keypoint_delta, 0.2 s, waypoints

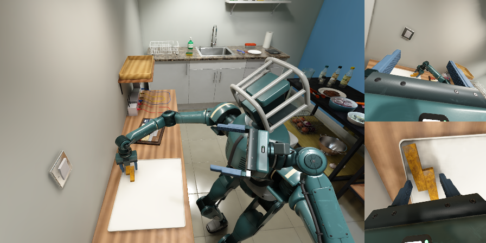R -302 852 678, 0 100 0, 97 0 23, 65. L 99 343 347, -96 7 29, 24 -39 89, 110. Base. Camera 880, 0 60 80, 100 -1 0

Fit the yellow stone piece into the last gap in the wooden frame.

R500500500525500506475499494 B500500500
